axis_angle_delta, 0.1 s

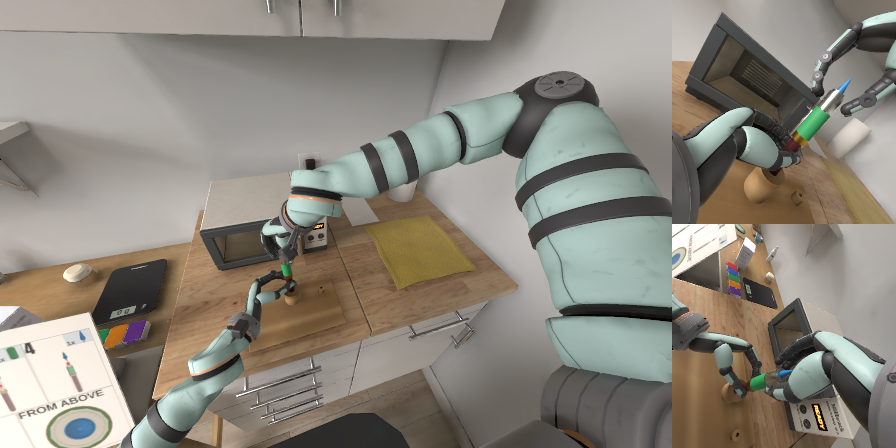R 442 -22 312, -2 -4 -100, 76 65 -4, 26, tips 13 20 104, 20 58 105, 5 59 105. L 439 -24 225, 26 -96 -8, -97 -26 0, 9, tips 13 -28 106, 19 -50 104, 3 -50 102. Base. Camera 114 -26 673, 71 -24 -66, -30 -95 2

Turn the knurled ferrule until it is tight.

right position: 0.1 0.0 0.0; rotation: -0.09 0.70 -0.70 0.4; gripper: 2.6; thumb: 0.0 0.0 0.0; index: 0.0 0.0 0.0; middle: 0.0 0.0 0.0
left position: 0.0 0.0 0.0; rotation: -0.83 0.54 0.10 0.1; gripper: 0.0; thumb: 0.1 -1.9 -0.7; index: -0.1 0.8 -0.3; middle: 0.0 0.9 -0.4
